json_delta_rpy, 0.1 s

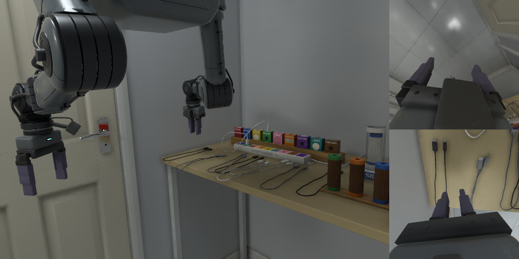R 344 -477 129, 11 -14 -98, -99 -6 -10, 27. L 160 241 143, 0 0 -100, 50 -87 0, 94. Base. Camera -570 451 375, 69 -70 -18, -72 -70 -6

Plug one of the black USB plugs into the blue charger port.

{"right": {"position": {"x": 13.4, "y": -16.8, "z": -3.9}, "rotation": {"roll": -4.4, "pitch": -1.1, "yaw": 0.4}}}
